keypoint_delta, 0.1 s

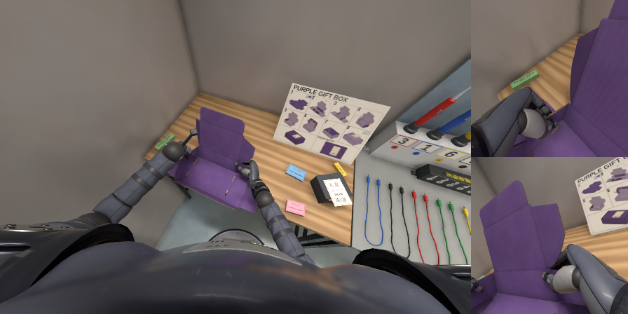R 9 665 363, -76 42 50, 47 -18 87, 0, tips 20 45 122, 21 57 127, 5 51 125, -12 50 119, -27 47 108. L -216 661 421, 34 93 15, 68 -13 -72, 0, tips 15 -40 124, 16 -52 125, 4 -50 125, -12 -47 120, -28 -49 109. Base. Head 5 59. Camera 723, 0 86 52, 100 0 0

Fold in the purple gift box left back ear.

R499502500501500500501500500t491535477i497468484m499494497r500500500l500500501 L500500500503500497497501504t501475488i503517492m501508496r500502499l500500500 B500500500
